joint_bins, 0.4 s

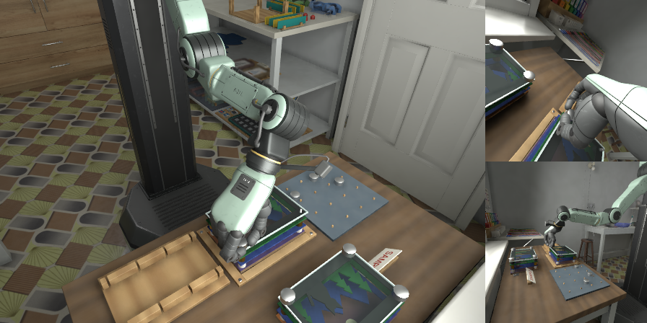R joints 5 36 60 -35 -84 72, 742 -164 792, 1 0 -100, 23 -97 0, 3, tips 24 40 127, 25 71 129, 8 54 84, -13 50 75. Torso joints 615. Base. Camera 1057 -388 1304, -65 45 -61, 57 82 1

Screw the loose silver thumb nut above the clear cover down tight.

128 129 126 128 129 129 29 123 122 129 131 135 130 128 128 128 128 128 128 128 128 128 128
